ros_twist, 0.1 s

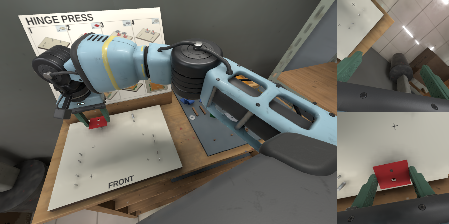R 557 79 65, 0 0 -100, 14 99 0, 59. L 399 308 241, -1 0 -100, -42 91 0, 110. Base. Head -25 48. Camera 199 -33 419, 61 -28 -74, -42 -91 0

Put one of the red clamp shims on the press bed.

right_twist: {linear: {x: 0.004, y: -0.002, z: -0.025}, angular: {x: 0.00, y: 0.00, z: 0.00}}
right_gripper: {position: 0.049}
left_twist: {linear: {x: 0.000, y: 0.000, z: 0.000}, angular: {x: 0.00, y: 0.00, z: 0.00}}
left_gripper: {position: 0.110}
cmd_vel: {linear: {x: 0.000, y: 0.000}, angular: {z: 0.00}}
head: {pan: 0.00, tilt: 0.00}
